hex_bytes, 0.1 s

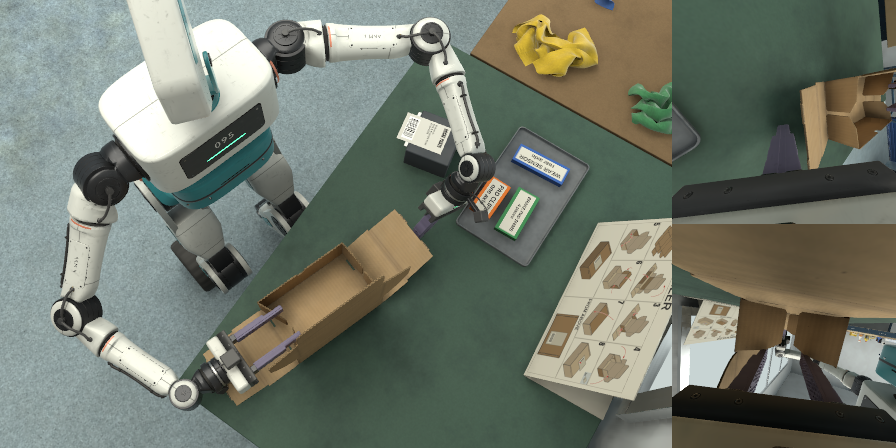R -125 1460 279, 80 4 59, -59 3 80, 60. L 166 1520 495, -46 82 -34, -66 -57 -49, 0. Base. Camera 2346, -1 94 33, 100 1 0

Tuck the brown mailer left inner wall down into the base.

7F58017FF7F97ED7F57CD7FE86984B800800800FF3800800800
